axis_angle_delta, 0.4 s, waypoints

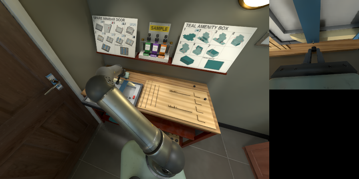R 673 188 118, 54 -21 -82, 37 93 0, 17. Base. Camera 10 145 697, 65 -4 -75, -6 -100 0

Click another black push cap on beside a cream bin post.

position: -0.7 0.2 -0.4; gripper: 0.0
base: 0.0 0.0 0.0
